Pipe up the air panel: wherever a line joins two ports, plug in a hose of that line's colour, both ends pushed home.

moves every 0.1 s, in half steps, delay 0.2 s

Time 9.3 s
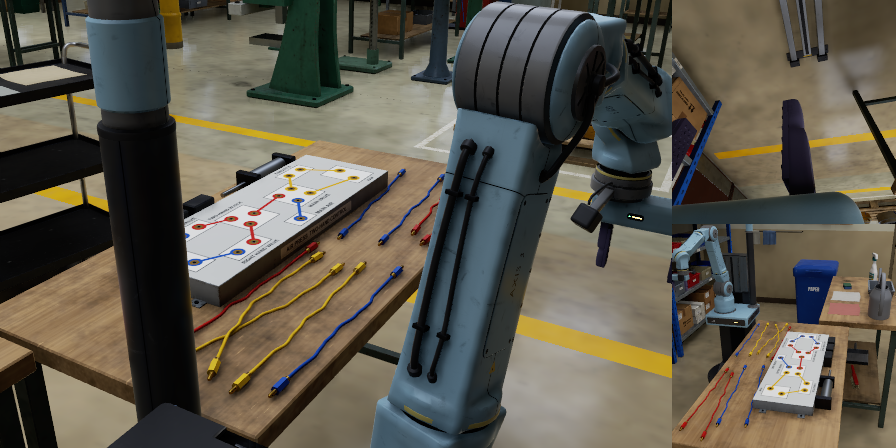C524 R588604452500600500413500549072e540530391

hold
R500494500
R500482500e500482500
R500466500e500464500
R500454500e500456500
R500450500e498458498
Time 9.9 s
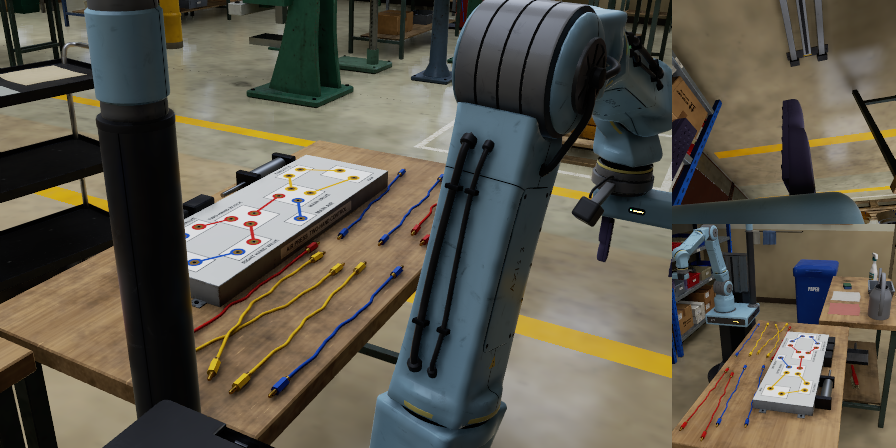C524 R588601452500600500413500549072e540529391

R500454500e498460498
R500460500e500460500
R500462500e500460500
R500468500e502460502
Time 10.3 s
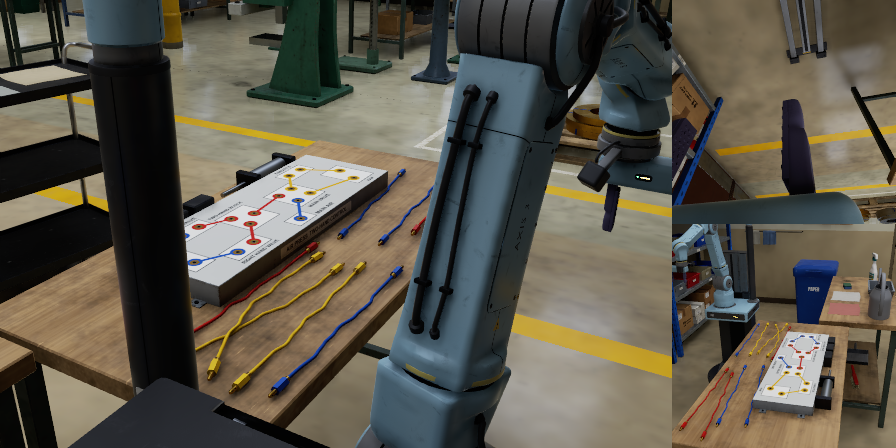C524 R588591452500600500413500549072e540519391

R500484500e502470502
hold
hold
hold
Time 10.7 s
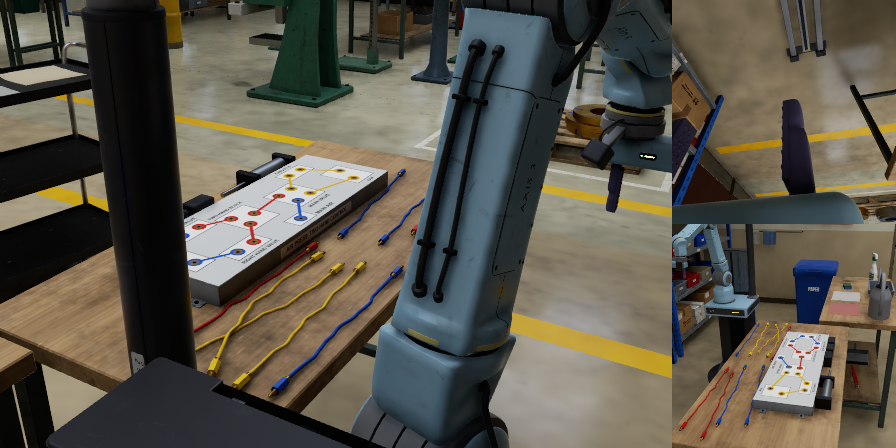C524 R588585452500600500413500549072e540511391

hold
R500498500
B501500502
B504500506
B509500512
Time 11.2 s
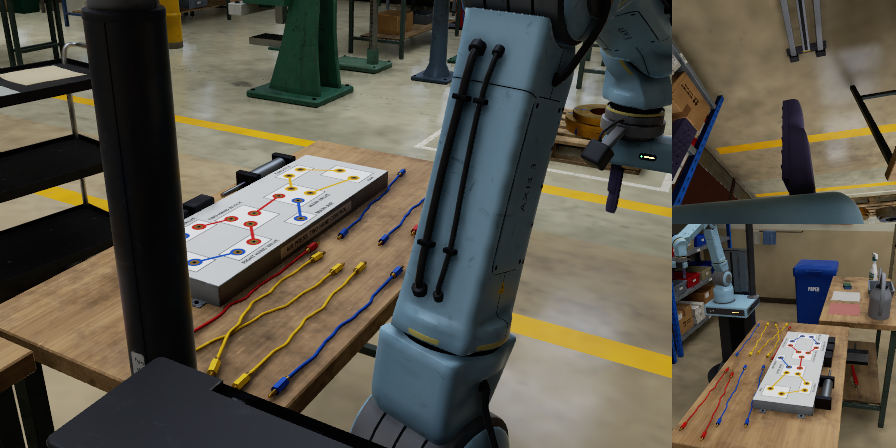C524 R588585452500600500413500549072e540511391

B513500519
B517500525
B521499530
B526498535
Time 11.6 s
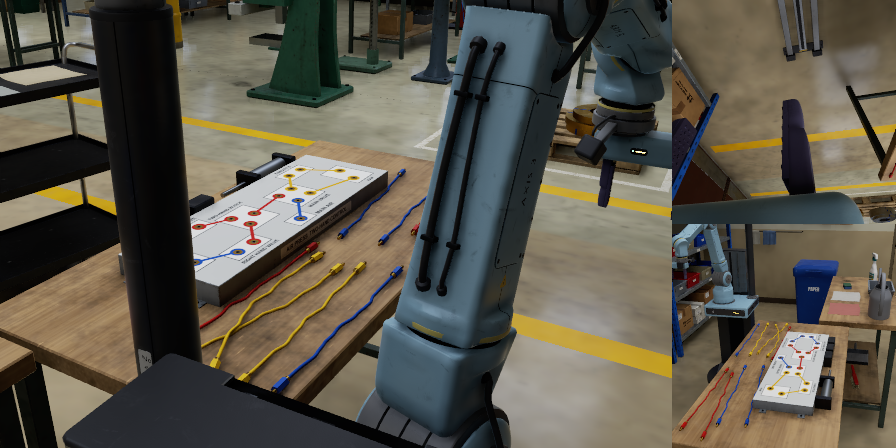C524 R585585459500600500411500545072e541511397

B530498540
B534497545
B538494550
B542492554
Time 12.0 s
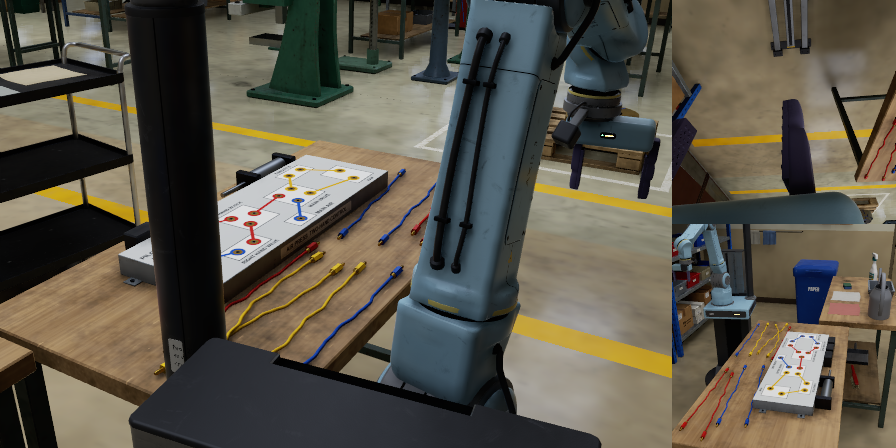C524 R581585474500600500407500536072e542511407

B547490559
B551487563
B554483566
B557478568
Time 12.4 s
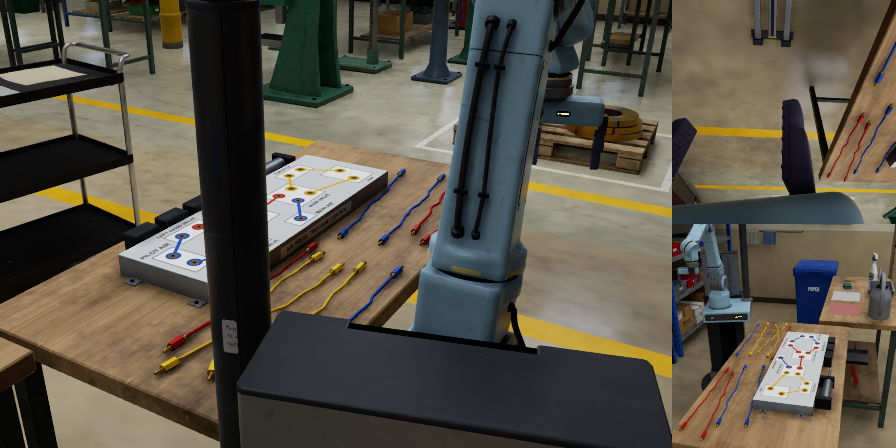C524 R573585498500600500402500520072e546511426

B559475571
B560471573
B560466575
B559461576
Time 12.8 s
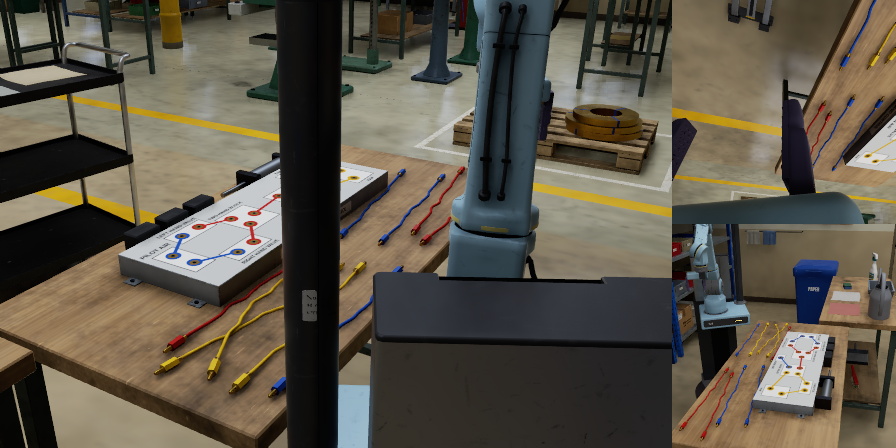C524 R562585528500600500400500500072e551511451

B558457577
B556454577
B553451577
B550448577
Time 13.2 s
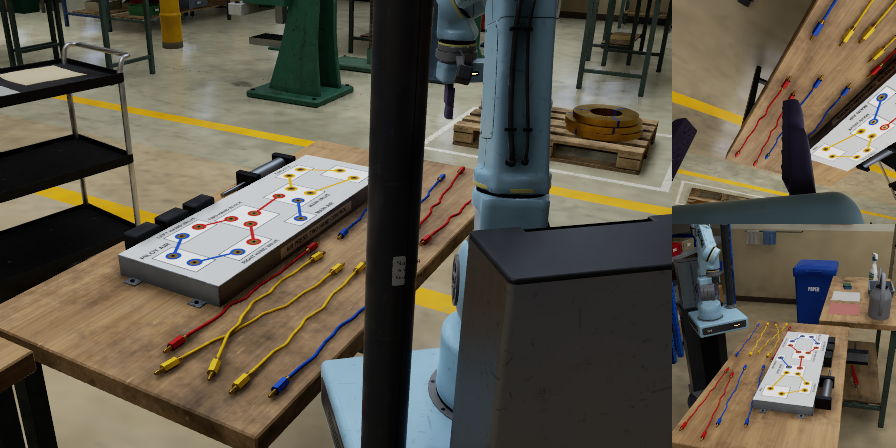C524 R549585559500600500404500473072e558511486

B546445576
B541445574
B536446572
B531446571
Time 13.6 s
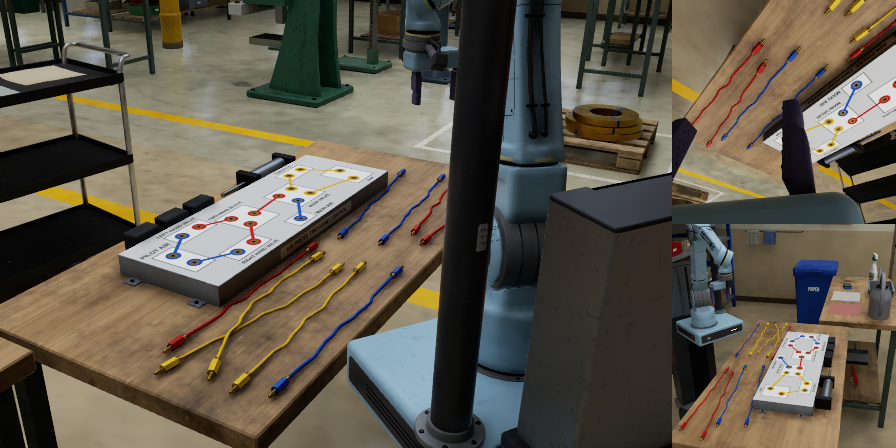C524 R539585578500600500411500454072e563511505

B526448567
B523449564
B519452561
B514456557
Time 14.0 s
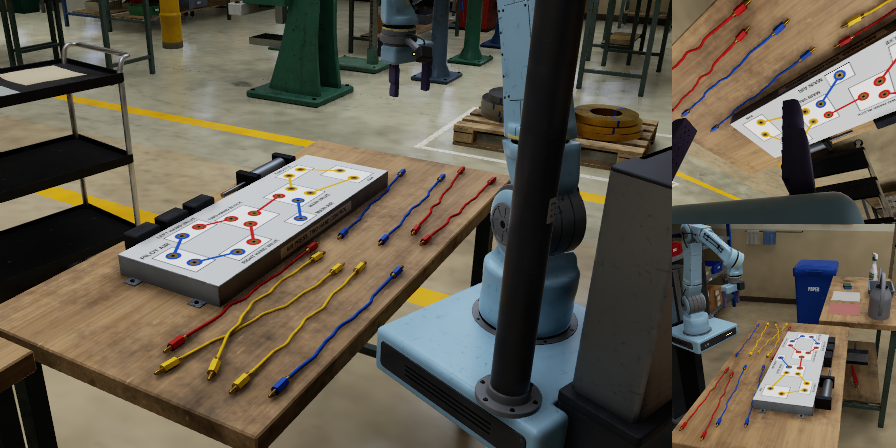C524 R530585591500600500423500436072e569511525

B510460552
B508464548
B507467544
B505472539
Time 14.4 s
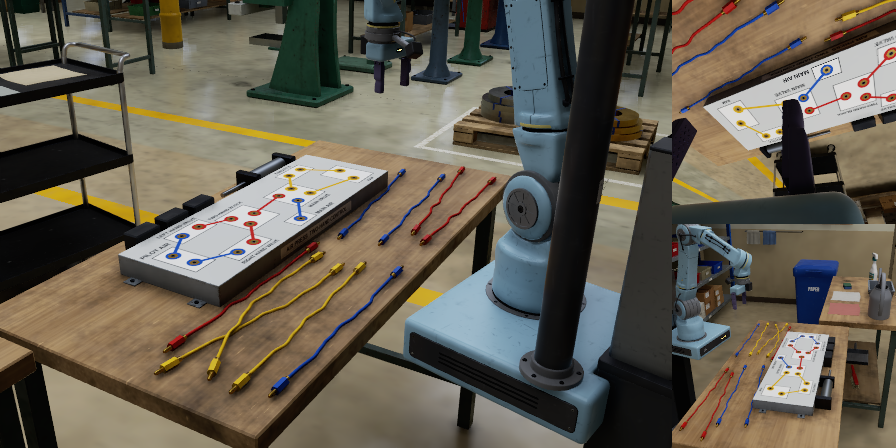C524 R523585597500600500436500423072e574511540

B502476534
B501481527
B501485522
B501489517
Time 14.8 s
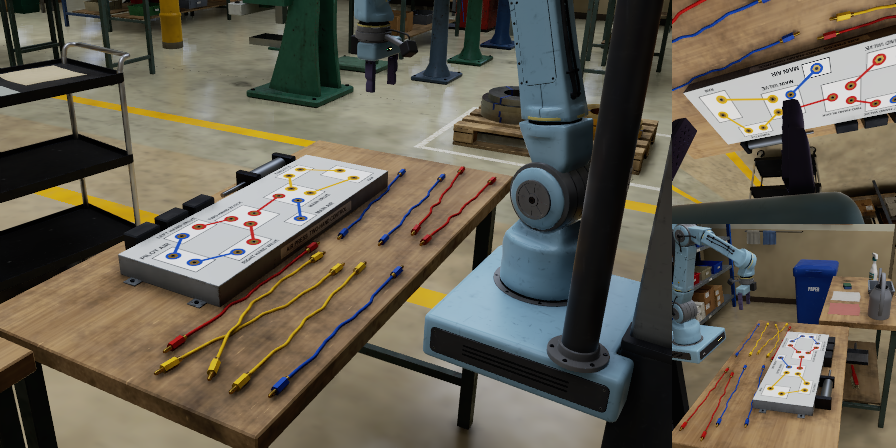C524 R519585599500600500446500416072e577511548

B501492511
hold
hold
hold
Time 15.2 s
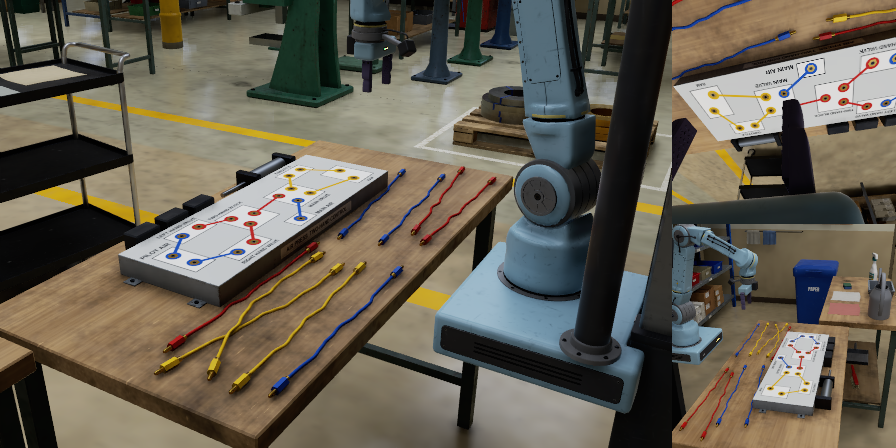C524 R518585599500600500450500413072e578511551

hold
hold
hold
hold
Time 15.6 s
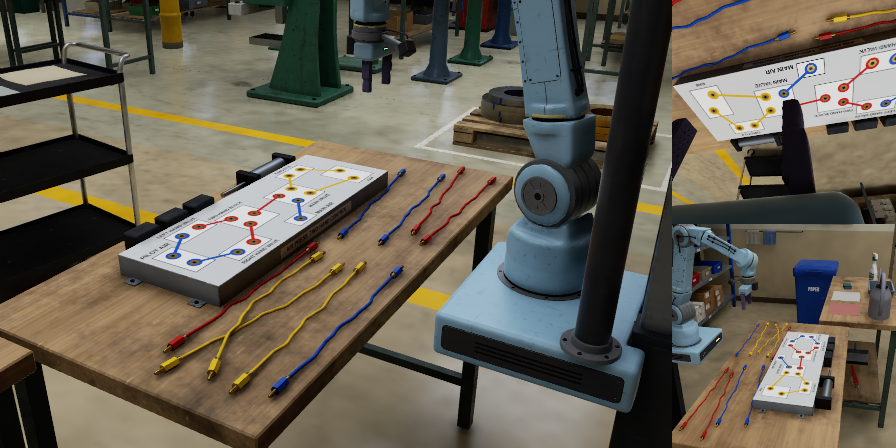C524 R518585599500600500450500413072e578511551

R500502504500498500500
R498508512504492498500
R496516528508482494500
R494524542510472492500
R494532558512462488500
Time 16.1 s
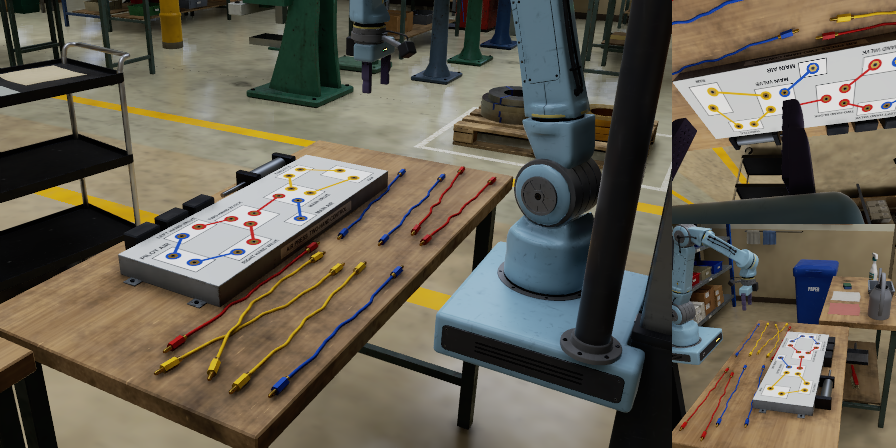C524 R518586601501600502454503411072e577511551

R492540570514452484500
R488546578516446482500e452524540
R486552586518438478500e446528540
R486556586516432474500e446532544
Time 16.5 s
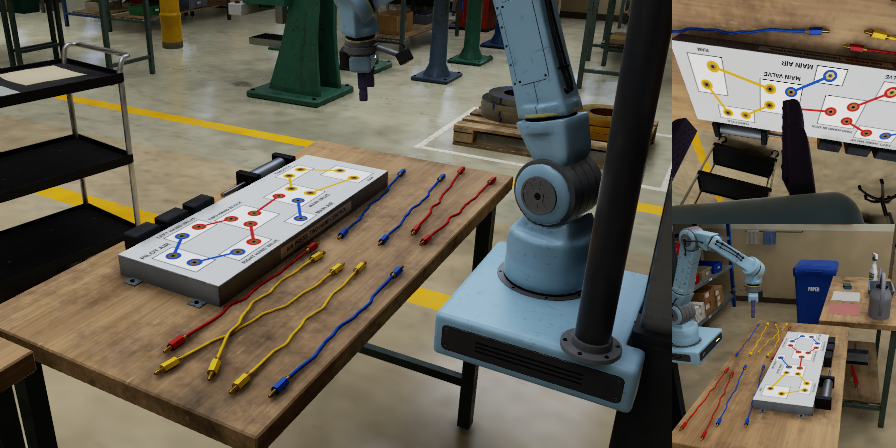C524 R516594614509599513485515402072e571514559

R484558586514430470500e446538546
R484558586514428466500e444542544
R482558580512430466500e446542540
R482556572510434466500e450542536
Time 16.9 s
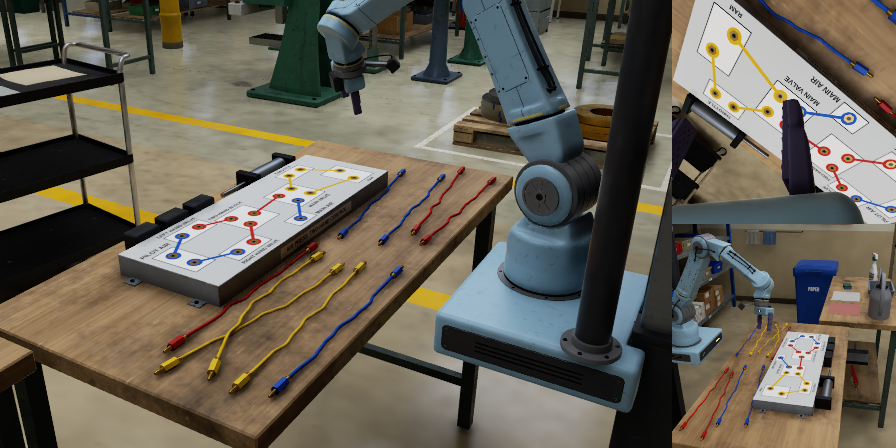C524 R513606634518593531539522411072e559522569

R480552562508438468500e456540530
R482546552506446470500e462538524
R486536540504456474500e468532520
R490528530502466480500
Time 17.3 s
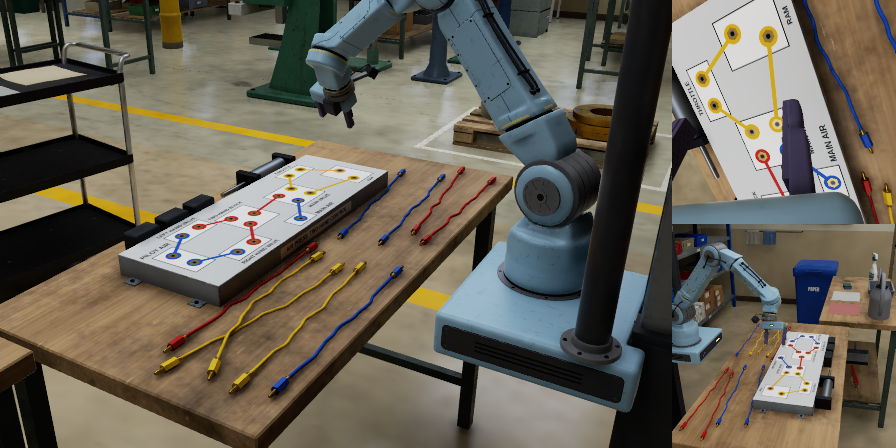C524 R508618649522586546580511441072e548531577

R492518518502478488500
R496508508502490494500
hold
hold
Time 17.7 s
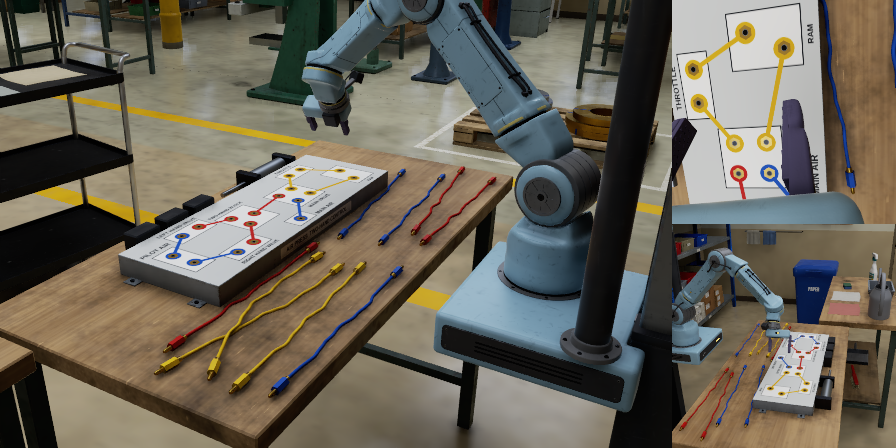C524 R506623654522582552592500461072e543536581

R504514476486502506460
R506530452474502512460
R508536442470500514460
R506540438470500514461
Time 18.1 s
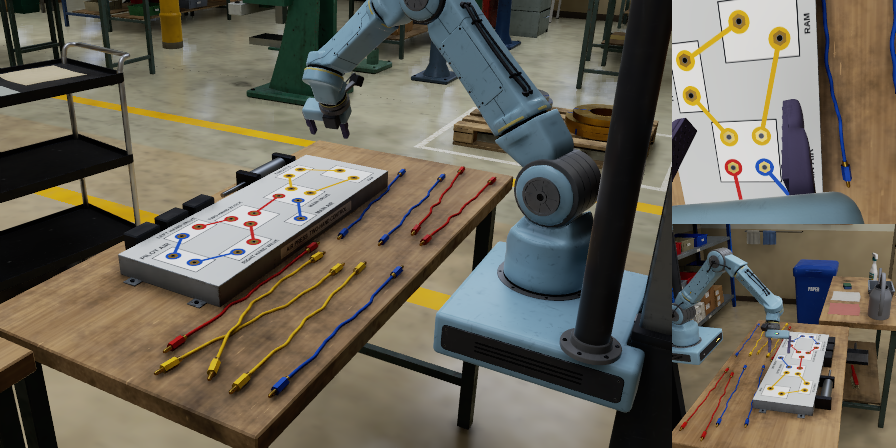C524 R507625651521586547592500461069e544536581

R506540436468502514500
R506542434468500514500
R508542436468500514500
R506544438468502514500
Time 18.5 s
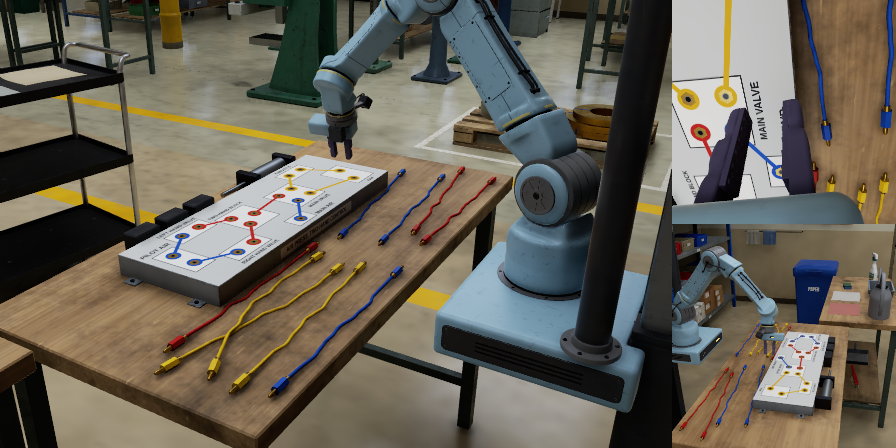C524 R508634637511596526592500461025e550534585

R506546440470502514500
R506548442470500514500
R506546448468500514500
R506544456468500514500
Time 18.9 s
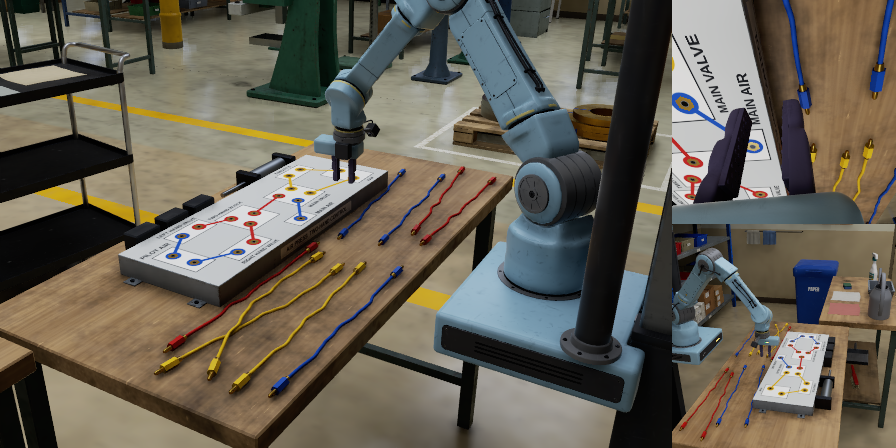C524 R509644623501600503592501460025e556535591

R504538464468500514500
R502530472470502512500
R502518486482502508500
hold
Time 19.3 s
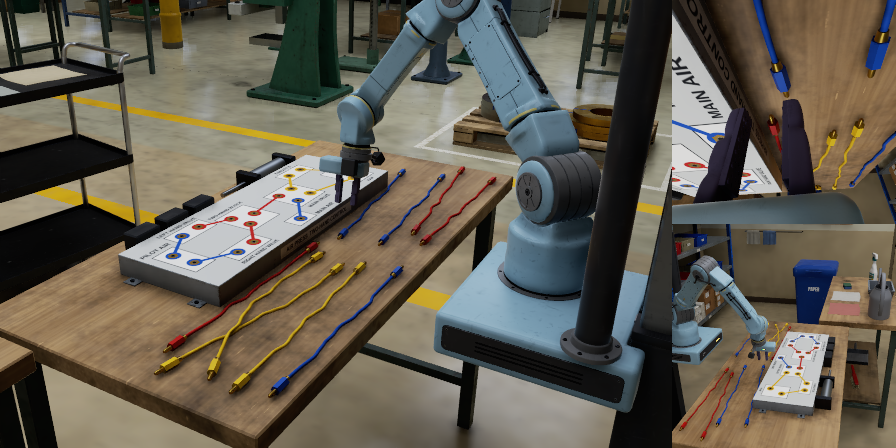C524 R510653614491597480592500460025e563542602

hold
hold
R498520492486498504500
R496540486474498510500
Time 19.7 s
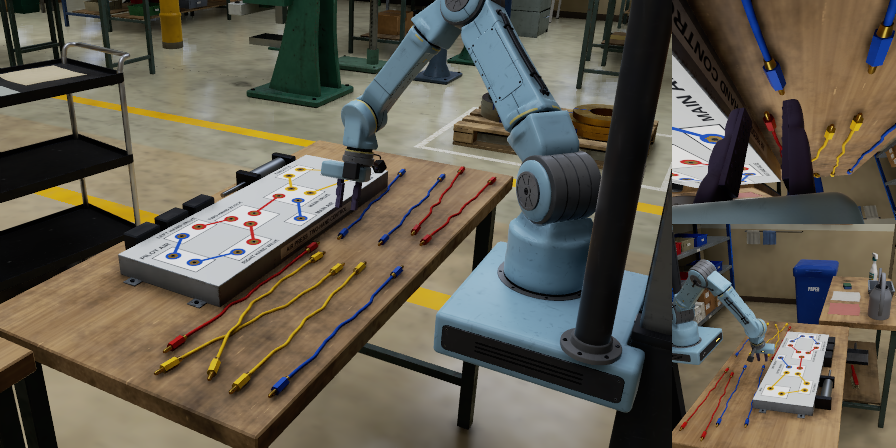C524 R510654613488596475592501460025e566545606

R496544490468498512500
R498534488470498512500
R498528490478498510500
R498524492488498506500
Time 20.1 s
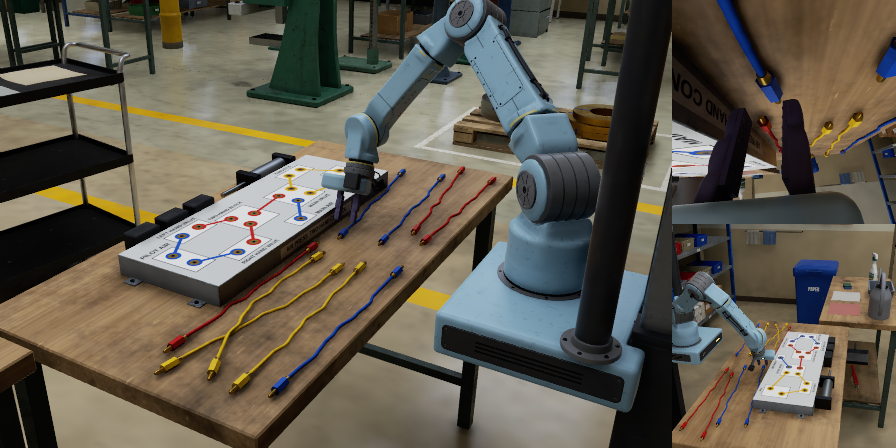C524 R510662610483589457592500462025e570555616

R498518494
R498514496
R498512496
R498508498
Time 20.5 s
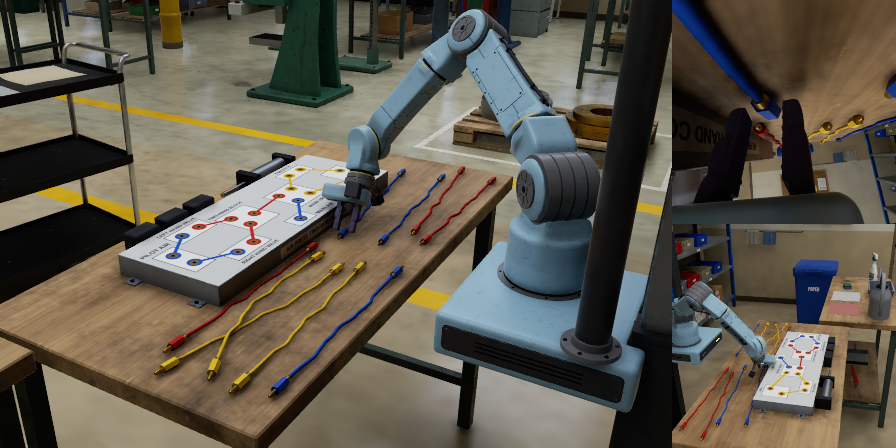C524 R509667609480584450593500463025e573564622

R500504498
hold
R500502500500500500474
hold
hold
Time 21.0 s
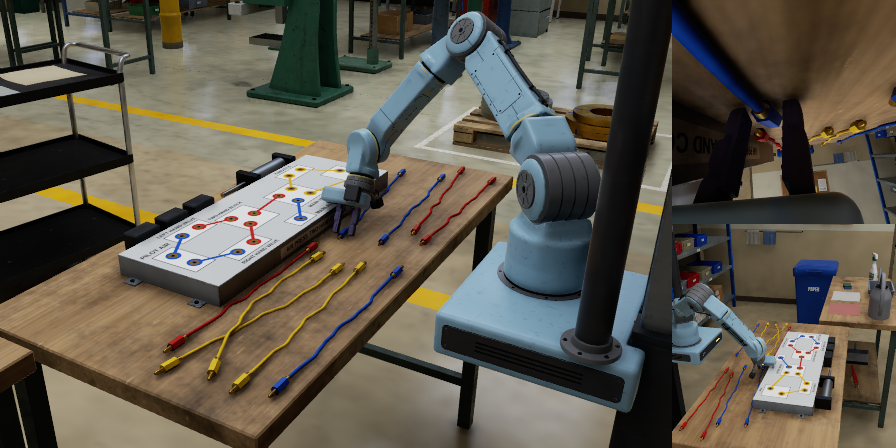C524 R509668609480584450593500463025e572565622

hold
hold
hold
hold
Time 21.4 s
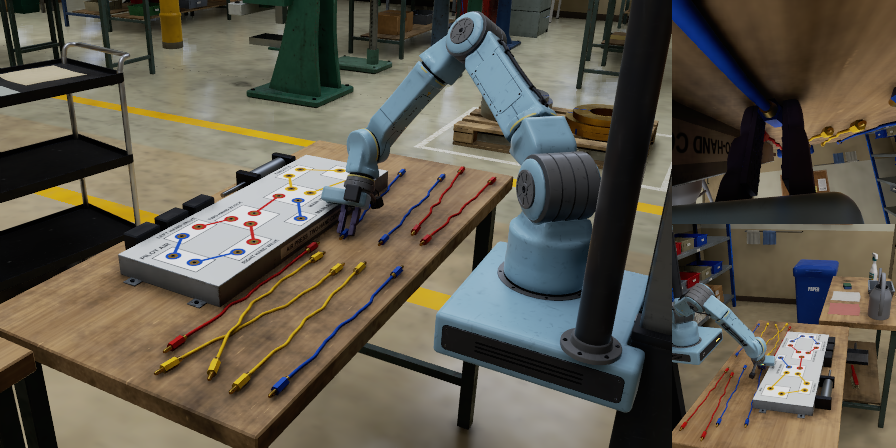C524 R509668609480584450593500463014e572565623

hold
R500478498504496498500
R498456494510490496500
R486444474520482494500
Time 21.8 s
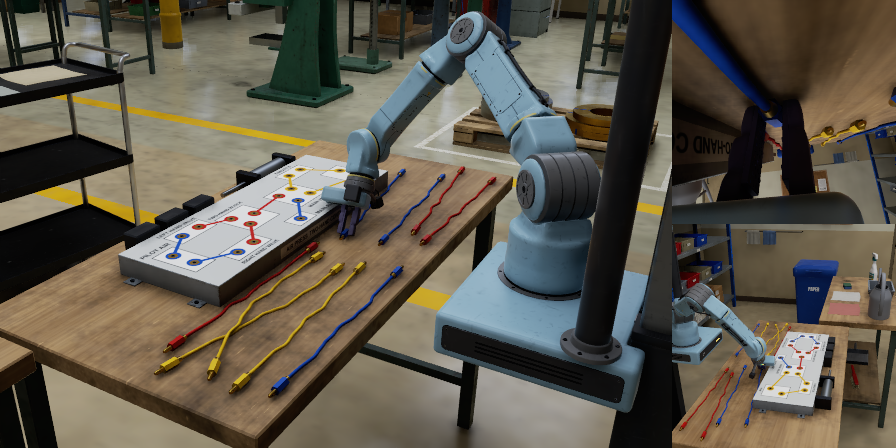C524 R509668609480584450593500463014e572565623

R472448452526476492500
R462458432528474492500
R458468422528474494500
R456476418528474496500
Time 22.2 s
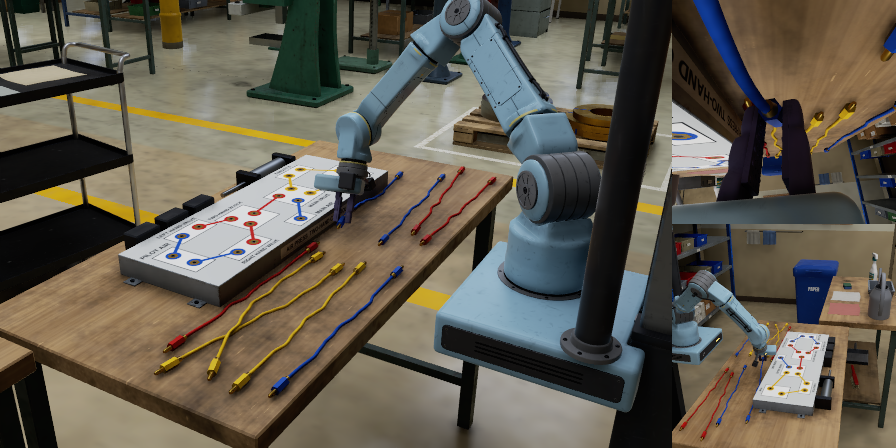C524 R506657603489591460597500474014e565552612

R456480416528474496500
R452480412528474498500
R454480418528474500500
R454480416528474502500
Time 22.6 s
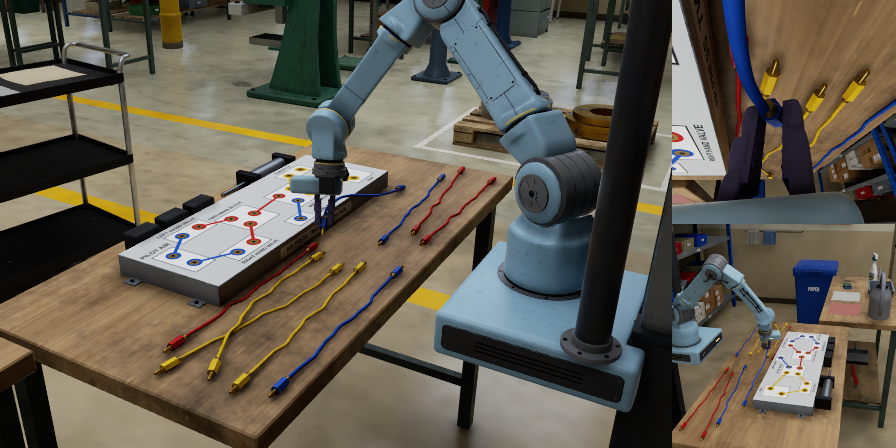C524 R496652585499598480600500494014e550541593

R454480414528474504500
R454480414530474504500
R454482418530474506500
R454482418528474506500
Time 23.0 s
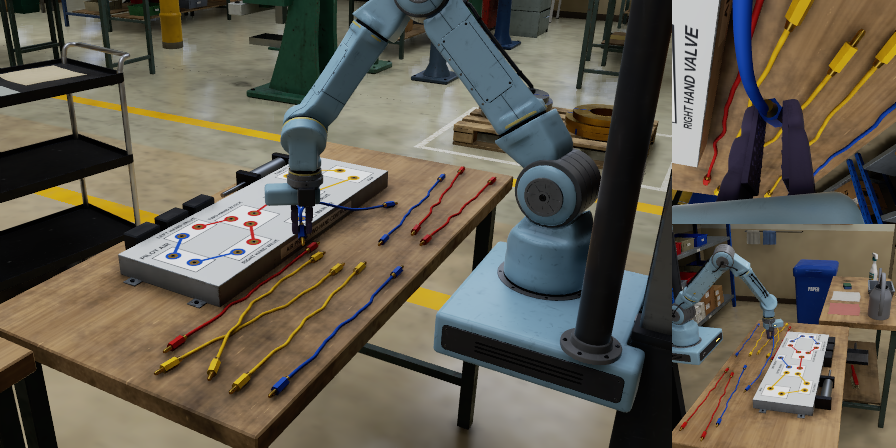C524 R486647567500600501599500514014e538534570

R454480418526474508500
R452480414526474510500
R450480416528474512500
R440482426528474512500
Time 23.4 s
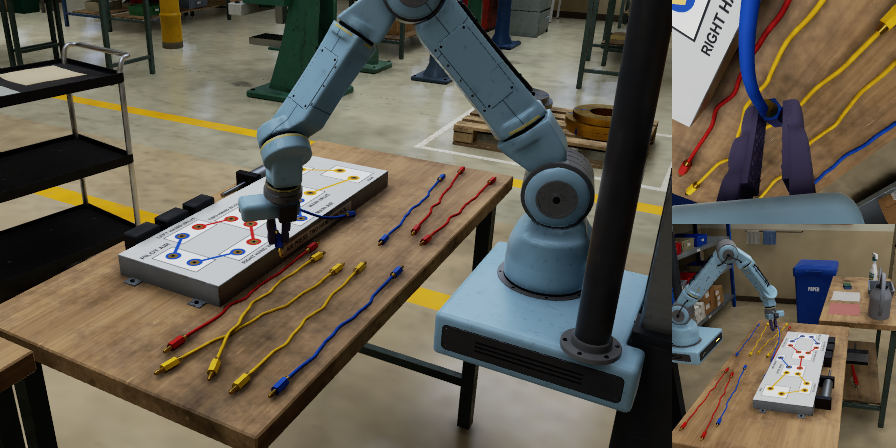C524 R476643549492597521594500533014e531532548

R430482446526474514500
R418486484524474516500
R414490520522474516500
R418494552522472518500
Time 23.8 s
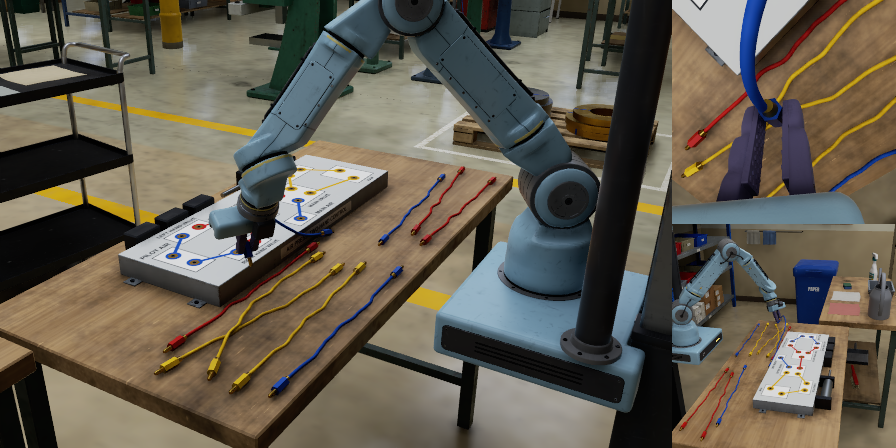C524 R462639533478590538586500551014e527535530

R426498568522472518500
R430500574522474520500
R432504576520474522500
R440508566516476520500e476530488
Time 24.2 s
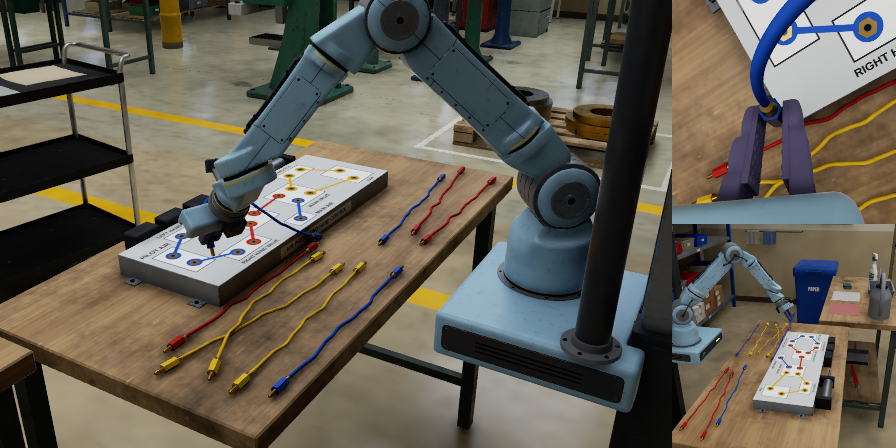C524 R445637542458579546574500567014e522540527

R450510554514480516500e476530494
R458514544514482514500e474530514
R466518538512482514500
R472520528510482516500
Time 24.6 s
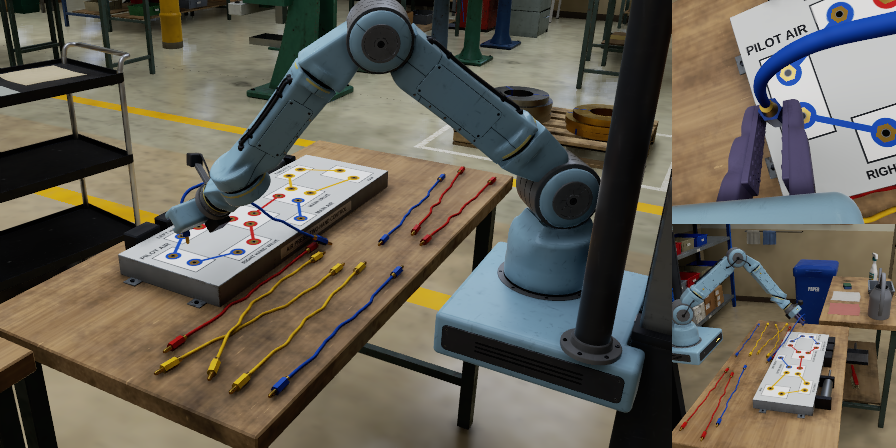C524 R431638555440565546561500579014e517546526

R476522520508484514500e482526560
R478524516504490510500e482528558
R480524514e484526534
R488514506e490516512
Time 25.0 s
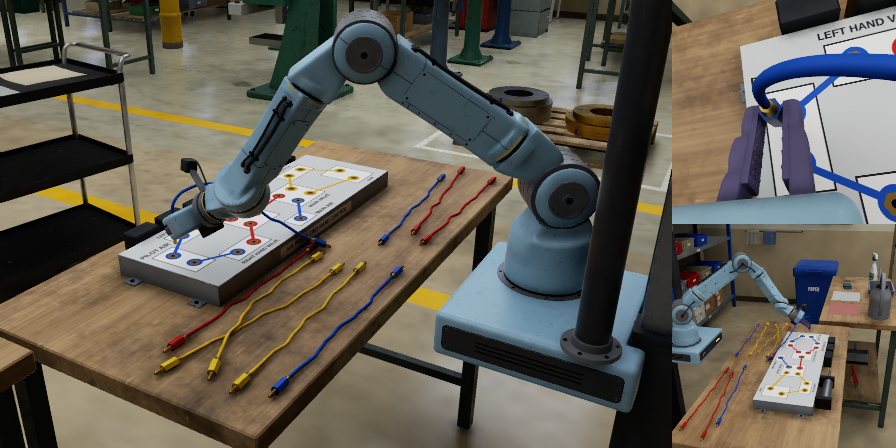C524 R424642561428554543551500586014e512552535

Re496506502
R502500500
hold
hold
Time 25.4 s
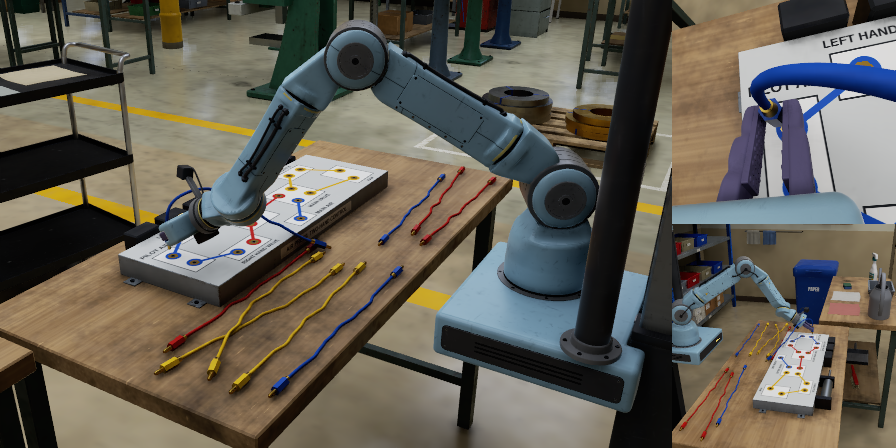C524 R422645563426553542549501587014e510556539

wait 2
R504508504
R506516506
R504518504
R502516502
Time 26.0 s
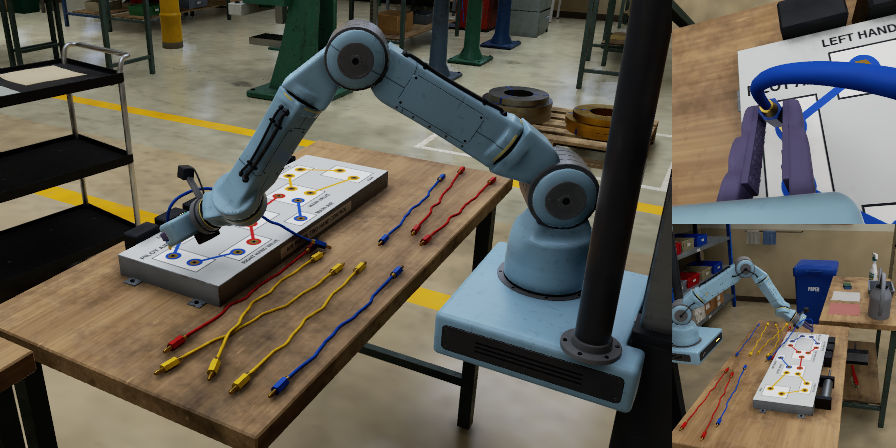C524 R422646563426553542549501587014e510556539

R500514500
R500516500
R500516500
R500518502
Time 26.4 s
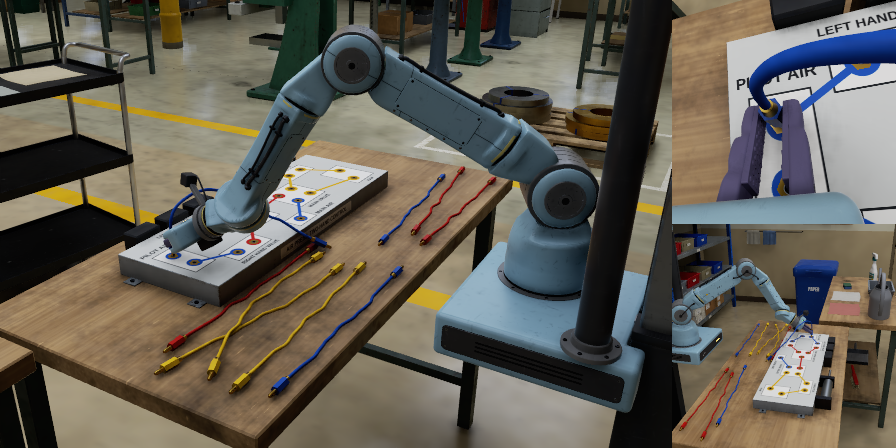C524 R423650564426553542549501587014e508558540

R500518502
hold
hold
R500520502
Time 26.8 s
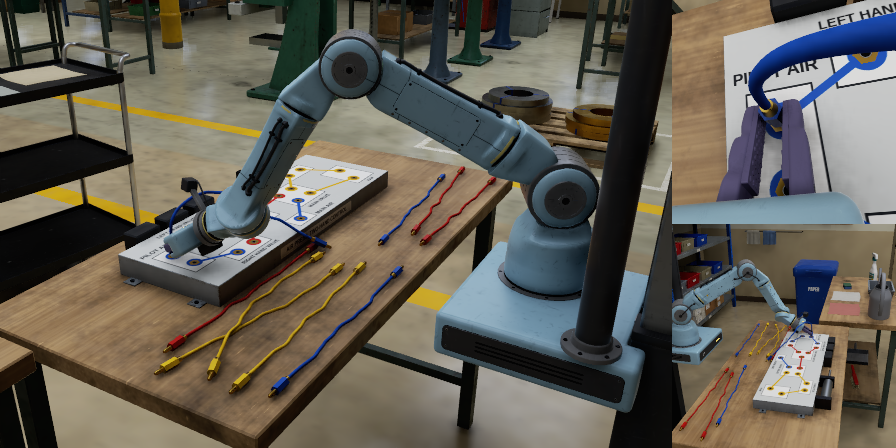C524 R423652564426552541549501587014e507560541

R500530500
R500542500
R500550502
R500544500
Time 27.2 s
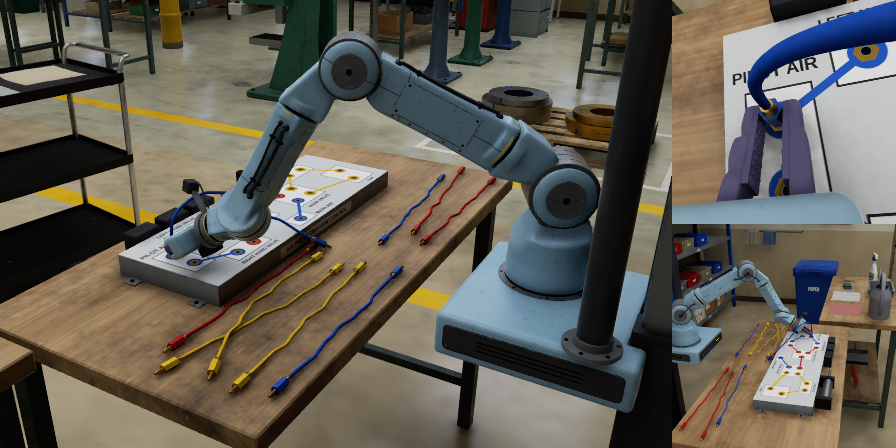C524 R422654564425551542550502587014e506562541

R500542500
R500530500
R500518502
R502506500
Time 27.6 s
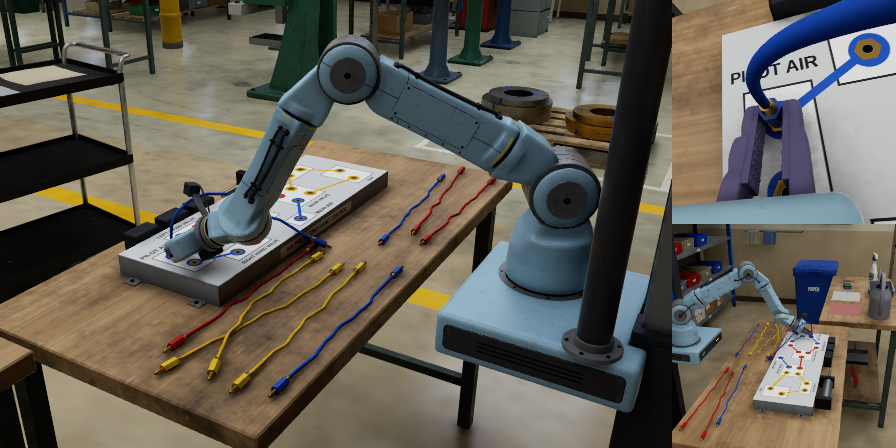C524 R422654564424549542550502587014e506562541

R502496500
R502494500
hold
hold
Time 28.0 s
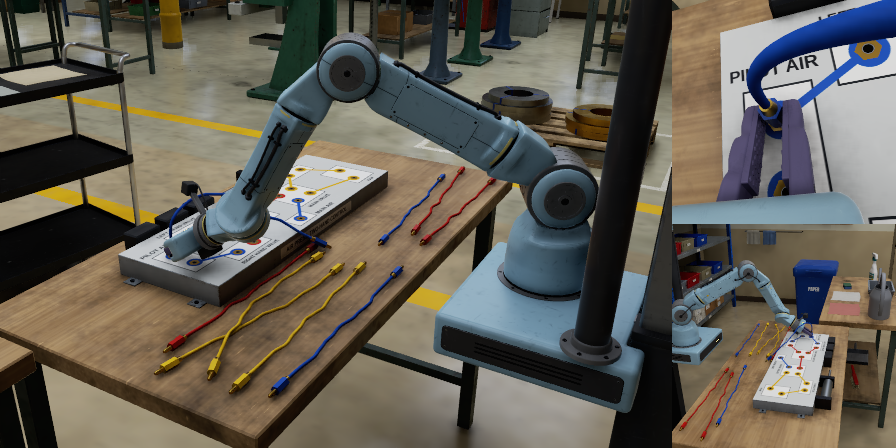C524 R422654564426552542549501587014e507561541

R502494500500500500512
hold
hold
hold
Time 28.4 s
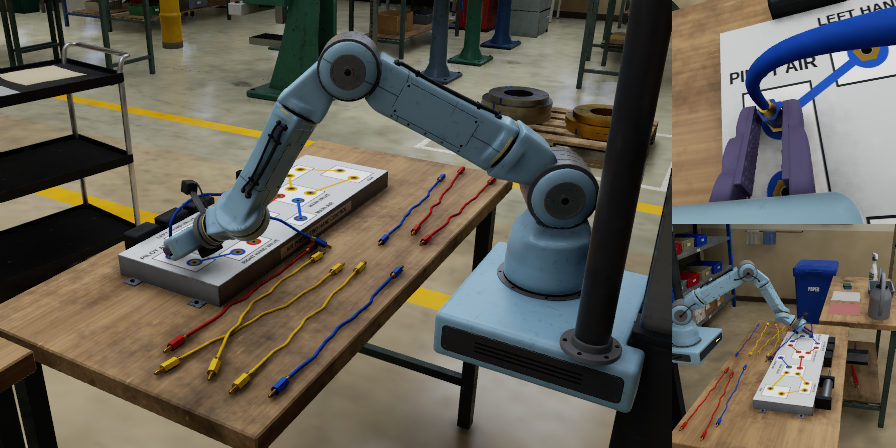C524 R423653564426552542549501587023e507561541

R506490498
R516470496
R530448490498496494500
R542436484494488484500
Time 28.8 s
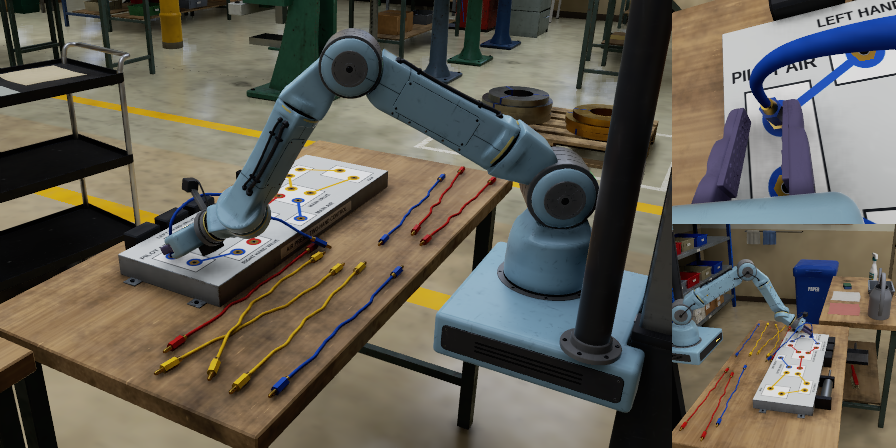C524 R424651563426553541549501587026e508559541

R558444494492484478500
R576466518492480476500
R586490536492478474500
R588502546492478472500e556460578
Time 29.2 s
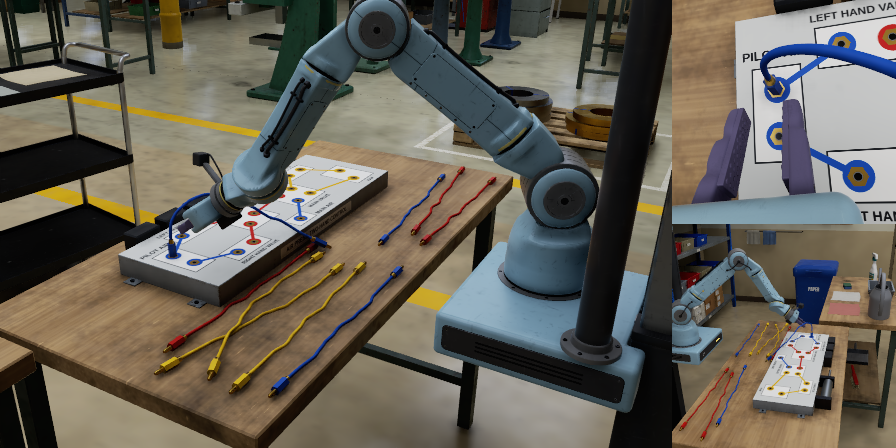C524 R435639562429563532541499591026e518545542

R588506548494480472500e556470584
R586508552496480474500e556476576
R586508550496478474500e552478558
R588510550496476472500e544478534
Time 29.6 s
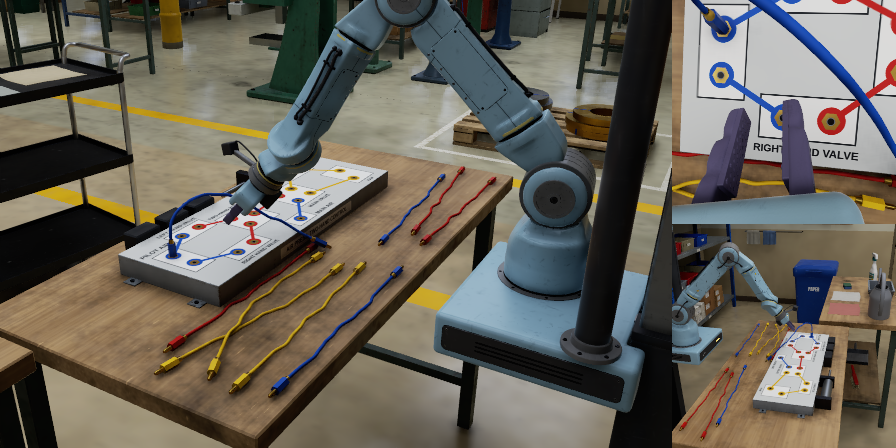C524 R454639571439577519525496597026e531535557

R586510550498478472500e532480514
R588512550502478472500e522484500
R584514548502478472500
R580520546504478472500
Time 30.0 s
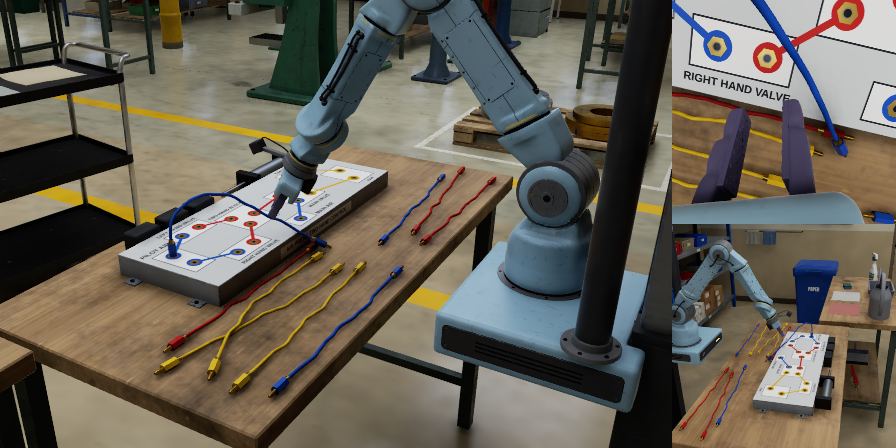C524 R473641582454588509507494600026e541530566

R570524542506478472500
R556526532506478472500
R536518520504482480500e476510480
R516510510504492490500e484506486
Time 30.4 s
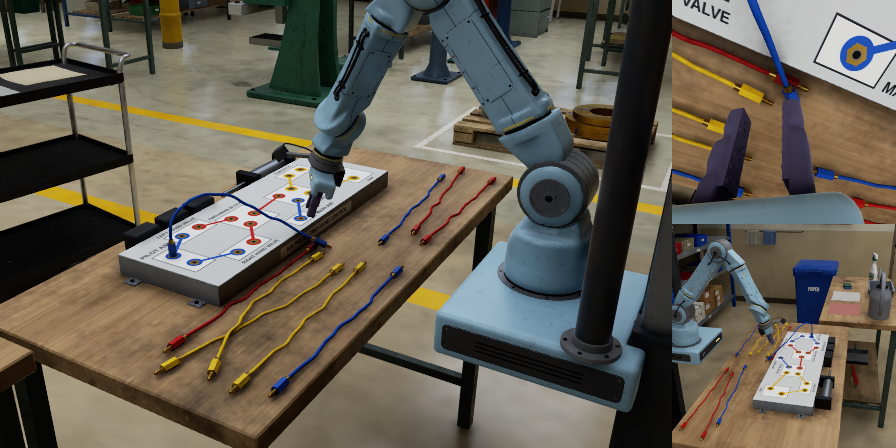C524 R490645591472596505489491599026e542529564

R504504504502498496500e492504494
hold
R498500500
hold
